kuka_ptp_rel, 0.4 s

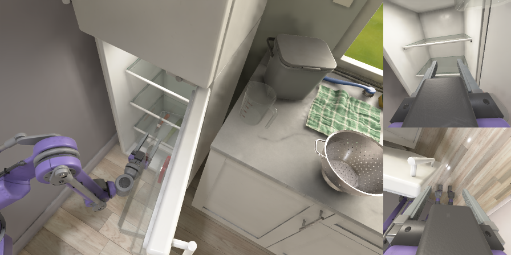R joints -20 28 58 -3 81 20, 505 1 1107, 0 0 -100, 0 -100 0, 80. L joints 23 56 165 87 -45 -82, 427 579 773, 37 93 -3, 93 -37 -4, 50. Torso joints 250. Camera 488 1 1685, 10 58 -81, 99 -1 11

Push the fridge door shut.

R: PTP_REL {A1 0.03, A2 0.09, A3 -0.05, A4 0.00, A5 0.01, A6 -0.04}
L: PTP_REL {A1 5.57, A2 -12.45, A3 0.41, A4 -12.77, A5 14.18, A6 16.38}
